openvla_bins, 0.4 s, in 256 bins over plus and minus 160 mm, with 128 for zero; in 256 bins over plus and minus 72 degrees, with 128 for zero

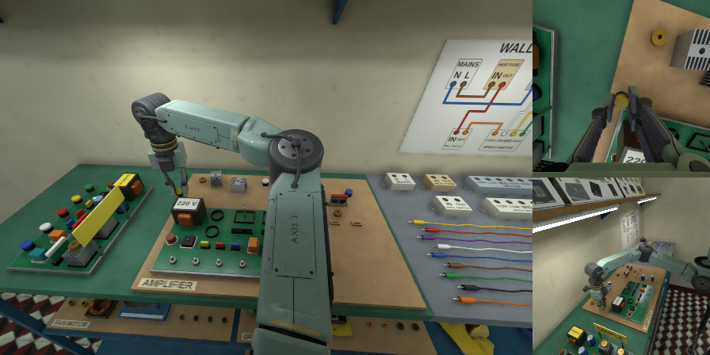R -266 36 664, 0 79 62, 98 -12 16, 21. Base. Head 4 38. Camera 505, 0 -79 -62

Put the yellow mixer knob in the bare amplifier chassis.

150 124 63 128 105 110 22 128 128 128 128 128
